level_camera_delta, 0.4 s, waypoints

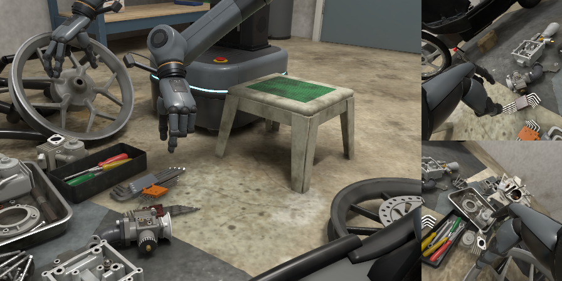R -358 249 996, 0 100 0, -64 0 -77, 96, tips 17 -13 122, 29 106 124, 6 107 125, -13 40 67. L -88 351 766, -12 99 -9, -47 2 88, 33, tips 17 -12 124, 27 -80 125, 6 -44 75, -13 -40 67. Camera 539, 0 42 91, 100 -1 0

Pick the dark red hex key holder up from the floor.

Rt500500500r500500500 L499616501500500500499t500500500i500501500m500500500r500501500
